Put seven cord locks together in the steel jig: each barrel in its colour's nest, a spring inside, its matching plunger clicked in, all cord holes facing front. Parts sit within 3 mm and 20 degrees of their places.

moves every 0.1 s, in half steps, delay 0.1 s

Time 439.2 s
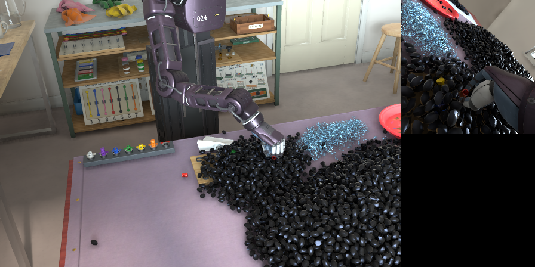C530 R539677524504600503589498454009t513524605i513554605m505537562r492534555l482533550e464635573

hold
hold
hold
hold
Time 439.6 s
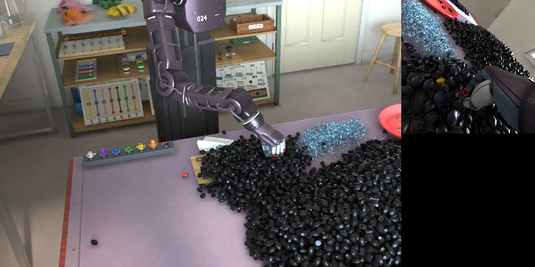C530 R539677524504600503589498454009t513524605i513554605m505537562r492534555l482533550e464635573

hold
hold
hold
R502500501500502500500
R502500501500510500500
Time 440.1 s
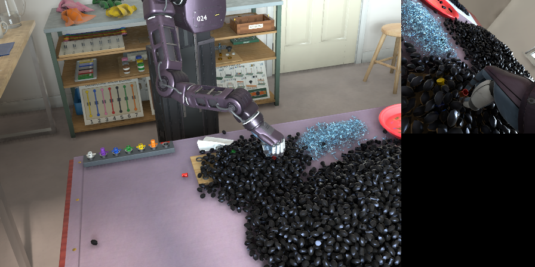C530 R539677524504600503589498454009t513524605i513554605m505537562r492534555l482533550e464635573

R503500503500518500500
R503498503500522500500i499501501e501506509
R503498503500520500500e495502502
R502498501500512500500
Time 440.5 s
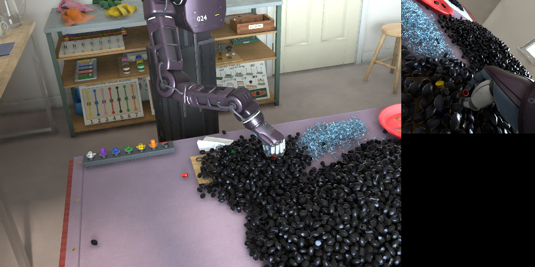C530 R540677524505600503582498443009t512524605i513554605m505537562r492534555l482533550e464636575

hold
hold
hold
R503500503t501502500i500499500
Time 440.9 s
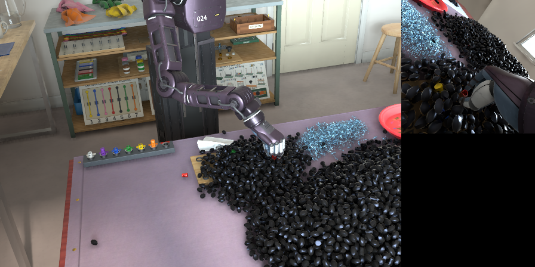C530 R540677524505600503580498441009t512524605i513554606m505537562r492534555l482533550e464636575

R505502504t501506500i501493500
hold
Rt500506500i501493500
R501500503t501505499i501495499
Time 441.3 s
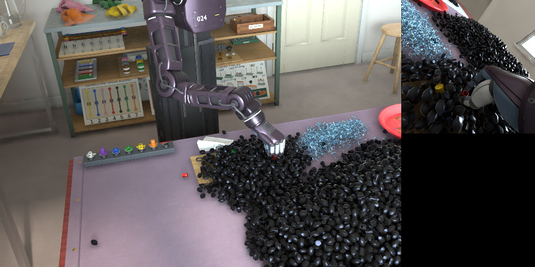C530 R540677524505600503581498441005t512527605i513550606m505537562r492534555l482533550e465636575

Rt501506498i501494498m500500499r500500499l500500499
Rt501507498i501493498m500500498
Rr500500498
hold
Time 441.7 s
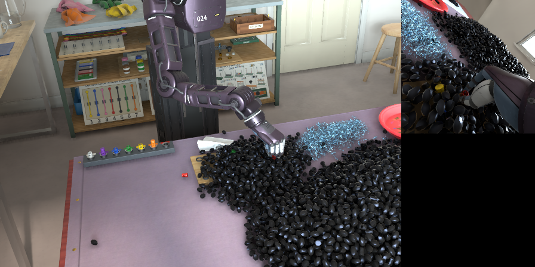C530 R540677524505600503581498441004t512527605i513550606m505537561r492534555l482533549e465637575

hold
hold
hold
hold
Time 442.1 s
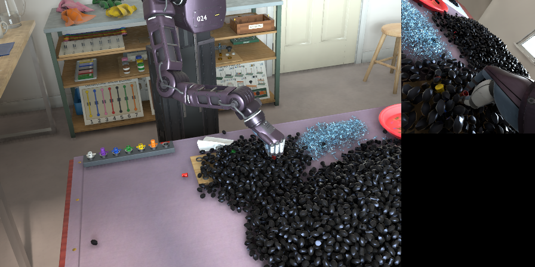C530 R540677524505600503581498441004t512527605i513549607m505537560r492534553l482533549e465637575

hold
hold
hold
hold
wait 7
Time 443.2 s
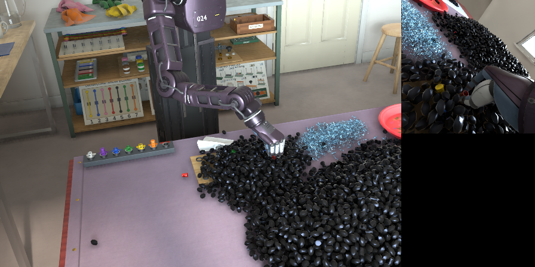C530 R540677524505600503581498441004t512527605i513549607m505537560r492534553l482533549e465637575

hold
hold
hold
hold
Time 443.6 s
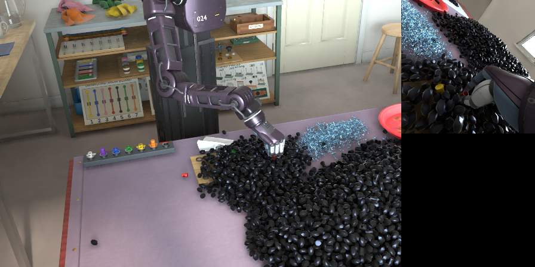C530 R540677524505600503581498441004t512527605i513549607m505537560r492534553l482533549e465637575

hold
hold
hold
hold
R501496503
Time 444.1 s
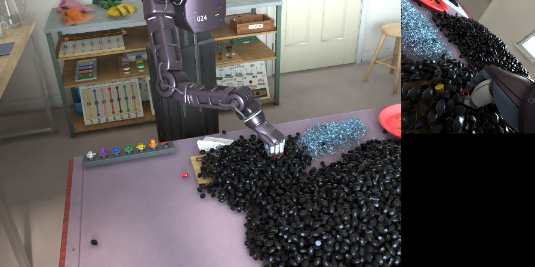C530 R540677524505600503581498441004t512527605i513549607m505537560r492534553l482533549e465637575

R501494503
R502490501
R502486501
R501480503
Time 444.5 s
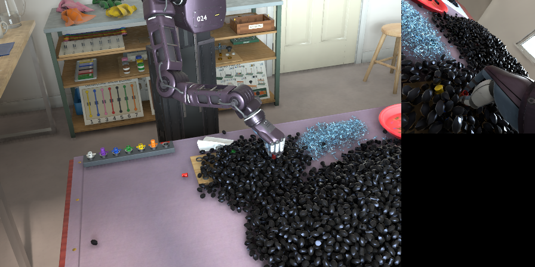C530 R540675524505600503581498441004t512527605i513550607m505537560r492534553l482533549e464636575

R499474502
R499462502
R494452504500498500500
R469452513500490500500
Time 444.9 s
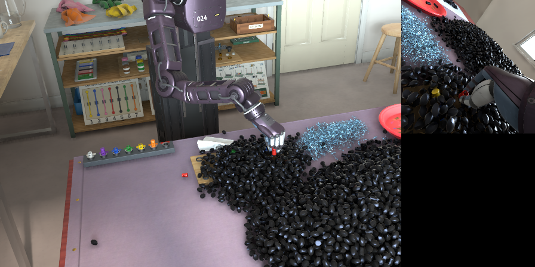C530 R540668525505600503581497441003t512528605i513549607m505537560r492534553l482533549e464636573

R439460520502484501500
R412476528502480501500e401492488
R397488532503478499500e377482489
R389498536504476500500
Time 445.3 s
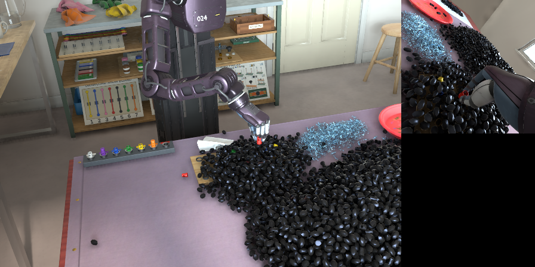C530 R524663529505600504587497452003t512528605i513549607m505537560r492534553l482533549e445634572

R388500537504474500500
R389500536504474500500
R389500536504476500500
R387500537504476500500
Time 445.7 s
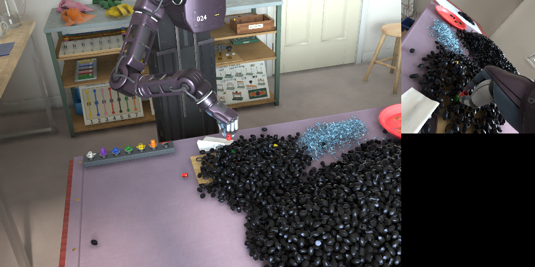C530 R501662536504600507594498467003t512528605i513549607m505537560r492534553l482533549e422628575

R387502537504476500500
R386502534504474502500
R387500535502476501500e409426531
R393500533503476499500e421428534
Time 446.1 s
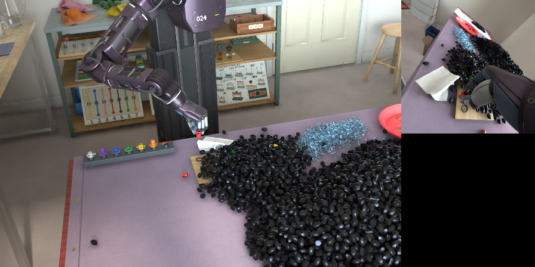C530 R478663544503600509599498484003t512528605i513549607m505537560r492534553l482533549e401615581

R400502531504478500500e434432533
R410504527504480502500e453446530
R426510521502484501500e468466530
R451520514502488501500
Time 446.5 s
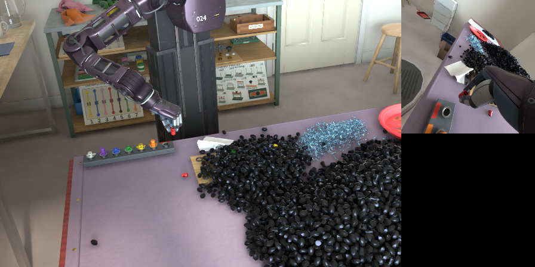C530 R460663549502599511600498497003t512528605i513549607m505537560r492534553l482533549e391604588

R473528508
R490520504
hold
hold
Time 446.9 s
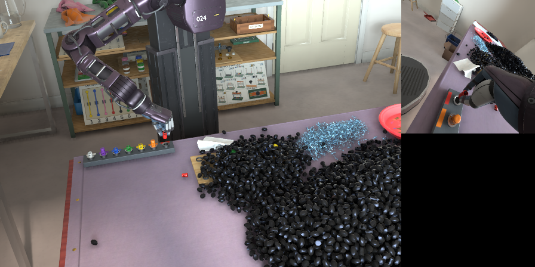C530 R456667550502599511600498500003t512528605i513549607m505537560r492534553l482533549e390604590

hold
R502500501500498500500
hold
hold
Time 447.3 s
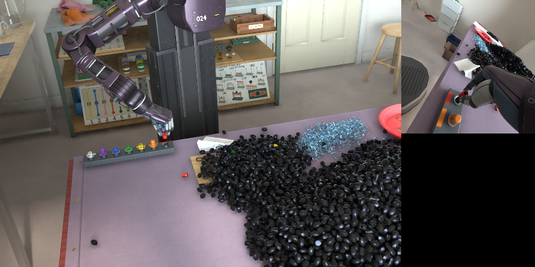C530 R456667551502599512600498501003t512528605i513549607m505537560r492534553l482533549e390605589

hold
hold
hold
hold
hold
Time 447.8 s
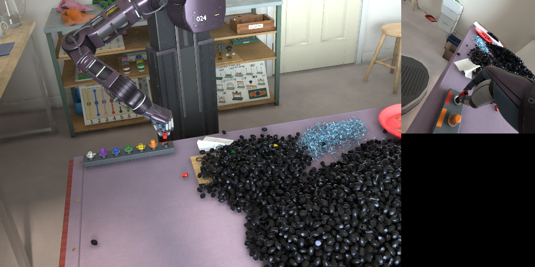C530 R456667551502599512600498501003t512528605i513549607m505537560r492534553l482533549e390605589

hold
hold
hold
hold
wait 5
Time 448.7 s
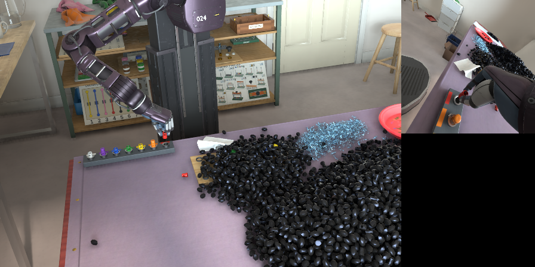C530 R456667551502599512600498501003t512528605i513549607m505537560r492534553l482533549e390605589

hold
hold
hold
R503508497502492496500
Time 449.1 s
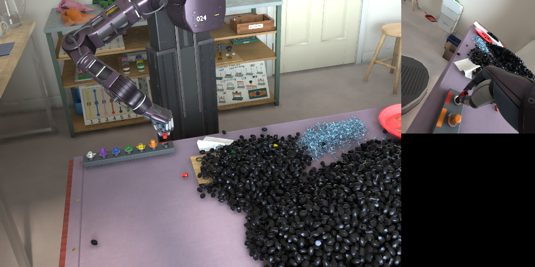C530 R456667551502599512600498501003t512528605i513549607m505537560r492534553l482533549e390605589

R502516494501484494500
R502518496
R501516498
R502514501
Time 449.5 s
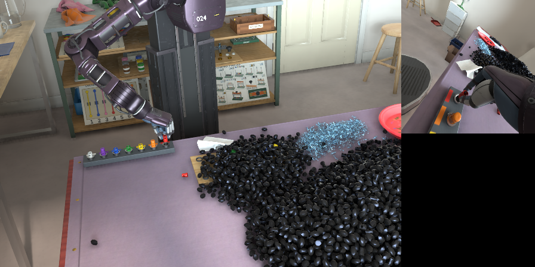C530 R456670550504599512600495508003t512528605i513549607m505537560r492534553l482533549e392608588

R502512501
R502510501
R502508501
R502508501
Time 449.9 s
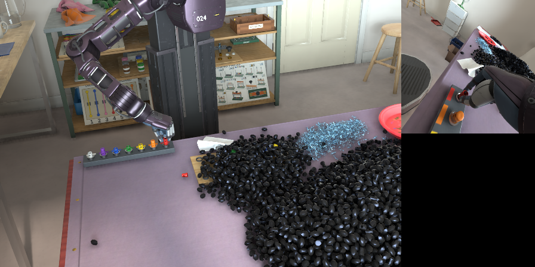C530 R456673550504599512600495508003t512528605i513549607m505537560r492534553l482533549e393609589

R502508501
R502506501
R502506501
hold
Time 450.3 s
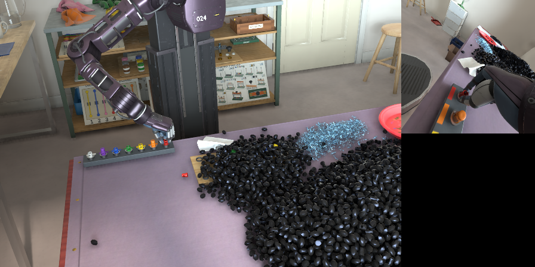C530 R456674550504599512600495508003t512528605i513549607m505537560r492534553l482533549e394610589

Rt501505499i501495499
Rt500502500i500498500
Rt500499500i500501500
Rt500497500i500503500
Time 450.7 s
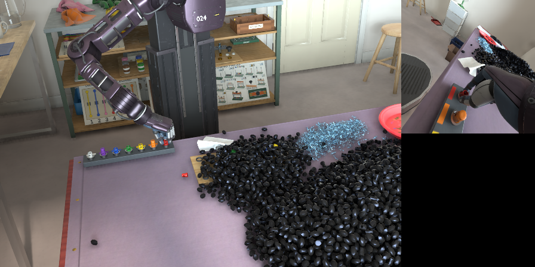C530 R456674550504599512600495508004t512527605i513550607m505537560r492534553l482533549e394610589

Rt500495499i499505499
Rt500495499i499506498m500500501r500500501l500500501
Rt500499500i499503499
Rt501501500i500501500m500500501r500500502
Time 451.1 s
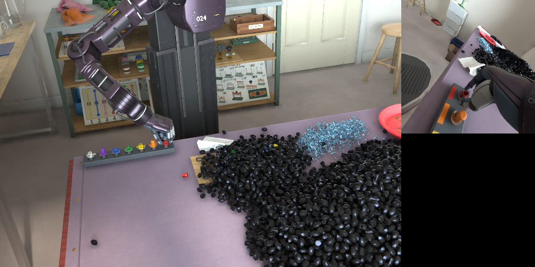C530 R456674550504599512600495508012t512522605i513555605m505537561r492534554l482533549e394610589

Rt501502500i500499500m500500501
hold
Rt500501500l501500500
hold
hold
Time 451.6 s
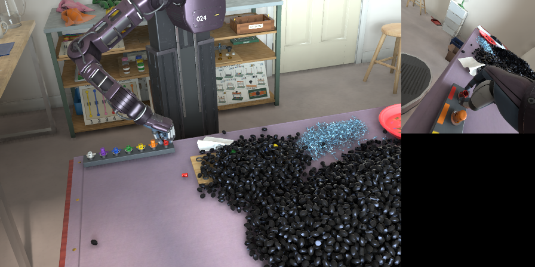C530 R456674550504599512600495508009t513524605i513554605m506537562r492534555l482533550e394610589

hold
hold
hold
hold
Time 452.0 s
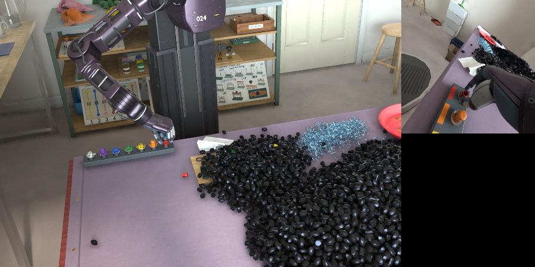C530 R456674550504599512600495508009t513524605i513554605m506537562r492534555l482533550e394610589

hold
hold
hold
hold
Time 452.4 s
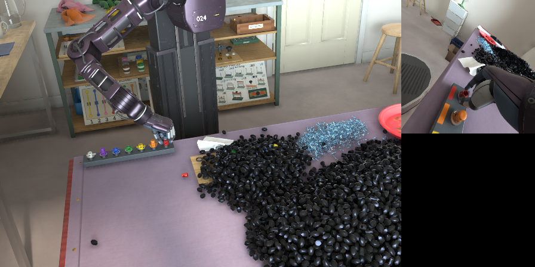C530 R456674550504599512600495508009t513524605i513554605m506537562r492534555l482533550e394610589

hold
hold
hold
hold
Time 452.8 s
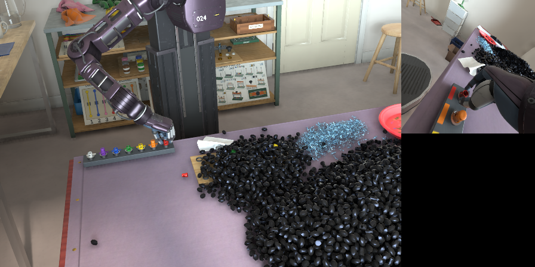C530 R456674550504599512600495508009t513524605i513554605m506537562r492534555l482533550e394610589

hold
hold
hold
hold
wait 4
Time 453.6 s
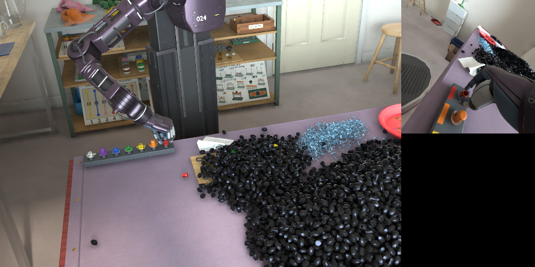C530 R456674550504599512600495508009t513524605i513554605m506537562r492534555l482533550e394610589

hold
hold
hold
hold
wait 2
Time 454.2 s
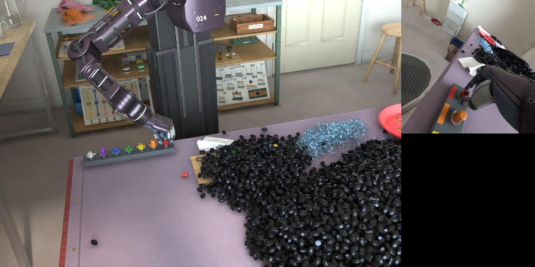C530 R456674550504599512600495508009t513524605i513554605m506537562r492534555l482533550e394610589

hold
hold
hold
hold
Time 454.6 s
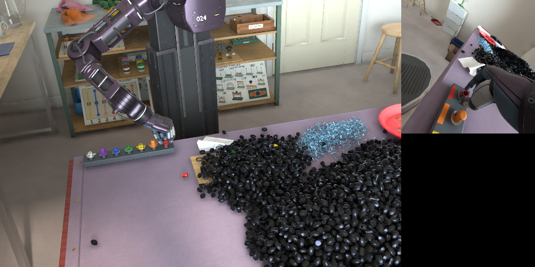C530 R456674550504599512600495508009t513524605i513554605m506537562r492534555l482533550e394610589

hold
hold
hold
hold
hold
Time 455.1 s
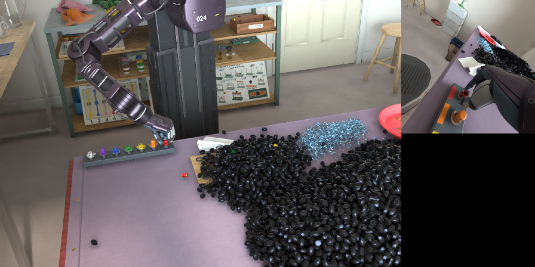C530 R456674550504599512600495508009t513524605i513554605m506537562r492534555l482533550e394610589

hold
hold
hold
hold
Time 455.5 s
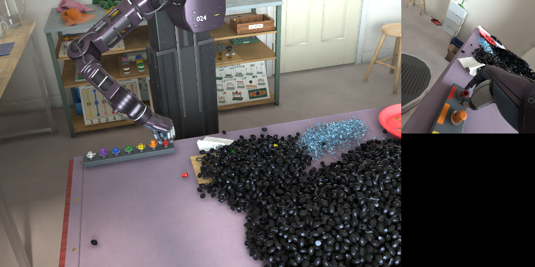C530 R456674550504599512600495508009t513524605i513554605m506537562r492534555l482533550e394610589

hold
hold
hold
hold
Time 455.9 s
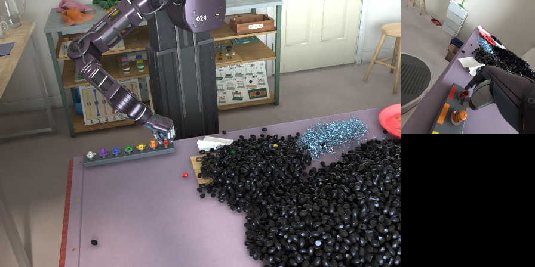C530 R456674550504599512600495508009t513524605i513554605m506537562r492534555l482533550e394610589

hold
hold
hold
hold
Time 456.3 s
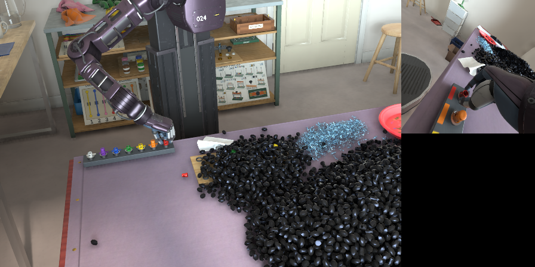C530 R456674550504599512600495508009t513524605i513554605m506537562r492534555l482533550e394610589

hold
hold
hold
hold
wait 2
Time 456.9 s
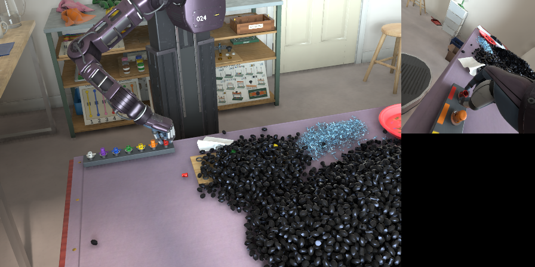C530 R456674550504599512600495508009t513524605i513554605m506537562r492534555l482533550e394610589

hold
hold
hold
hold
